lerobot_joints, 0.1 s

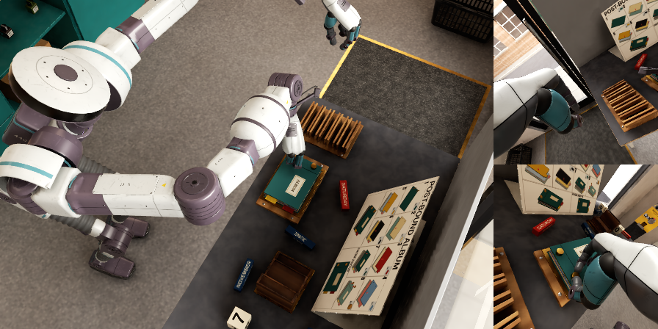R joints 138 -2 -99 78 83 -114 145, 755 159 911, 0 1 -100, 33 -94 -1, 3, tips 24 41 133, 27 73 136, 9 55 79. L joints -40 116 103 83 90 -79 5, 819 477 1123, -1 -1 -100, -97 26 0, 2, tips 21 -41 153, 24 -74 155, 9 -54 92. Torso joints 278. Base. Camera 845 -684 2372, -14 47 -87, 97 25 -1
{"right_j1.pos": 137.9, "right_j2.pos": -1.6, "right_j3.pos": -99.1, "right_j4.pos": 77.7, "right_j5.pos": 83.4, "right_j6.pos": -114.1, "right_j7.pos": 145.1, "right_grip.pos": 3, "right_thumb_x.pos": 24.1, "right_thumb_y.pos": 40.8, "right_thumb_z.pos": 133.3, "right_index_x.pos": 27.4, "right_index_y.pos": 73.0, "right_index_z.pos": 136.1, "right_middle_x.pos": 9.0, "right_middle_y.pos": 55.4, "right_middle_z.pos": 79.4, "left_j1.pos": -40.3, "left_j2.pos": 115.7, "left_j3.pos": 103.5, "left_j4.pos": 82.5, "left_j5.pos": 90.4, "left_j6.pos": -79.5, "left_j7.pos": 4.6, "left_grip.pos": 2, "left_thumb_x.pos": 21.3, "left_thumb_y.pos": -41.3, "left_thumb_z.pos": 152.8, "left_index_x.pos": 23.8, "left_index_y.pos": -74.3, "left_index_z.pos": 155.2, "left_middle_x.pos": 9.0, "left_middle_y.pos": -53.9, "left_middle_z.pos": 92.4, "t1.pos": 278.1, "forward.pos": 0.0, "left.pos": 0.0, "turn_left.pos": 0.0}

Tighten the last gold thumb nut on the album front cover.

{"right_j1.pos": 141.5, "right_j2.pos": -6.2, "right_j3.pos": -105.0, "right_j4.pos": 68.7, "right_j5.pos": 97.5, "right_j6.pos": -115.4, "right_j7.pos": 159.1, "right_grip.pos": 0, "right_thumb_x.pos": 25.5, "right_thumb_y.pos": 49.2, "right_thumb_z.pos": 129.4, "right_index_x.pos": 28.8, "right_index_y.pos": 63.6, "right_index_z.pos": 131.6, "right_middle_x.pos": 9.0, "right_middle_y.pos": 56.1, "right_middle_z.pos": 78.7, "left_j1.pos": -39.3, "left_j2.pos": 115.8, "left_j3.pos": 103.0, "left_j4.pos": 82.4, "left_j5.pos": 90.7, "left_j6.pos": -79.6, "left_j7.pos": 4.6, "left_grip.pos": 2, "left_thumb_x.pos": 21.8, "left_thumb_y.pos": -40.6, "left_thumb_z.pos": 153.3, "left_index_x.pos": 23.8, "left_index_y.pos": -74.2, "left_index_z.pos": 155.2, "left_middle_x.pos": 9.0, "left_middle_y.pos": -53.9, "left_middle_z.pos": 92.5, "t1.pos": 274.0, "forward.pos": 0.1, "left.pos": 0.0, "turn_left.pos": 0.0}
